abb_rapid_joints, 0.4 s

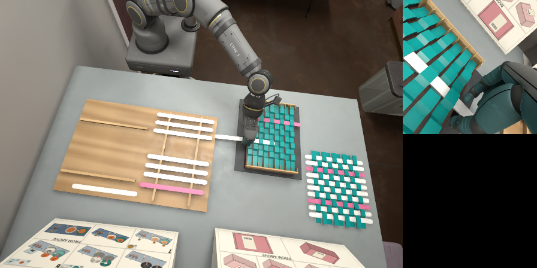R joints -61 50 -16 62 -24 49 68, 486 424 37, 1 0 -100, 100 -3 1, 13, tips 13 21 105, 13 57 105, 6 37 62. Torso joints 476. Base. Camera 717 257 690, -33 1 -94, -10 99 5
MoveAbsJ [-61.4,50.0,-16.1,61.9,-24.3,49.0,68.2], vmax, fine, tool0;
g_MoveTo 13.1;
Set_thumb [12.8,21.3,104.6];
Set_index [12.8,57.0,105.3];
Set_middle [5.5,37.1,62.0];
Set_torso [476.3];
Set_base [0.0,0.0,0.0];

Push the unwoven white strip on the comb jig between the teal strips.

MoveAbsJ [-61.5,42.6,-17.6,73.7,-25.7,43.9,68.3], vmax, fine, tool0;
g_MoveTo 13.4;
Set_thumb [13.1,21.0,104.6];
Set_index [12.8,56.9,105.3];
Set_middle [5.5,37.1,62.2];
Set_base [0.0,0.1,0.0];
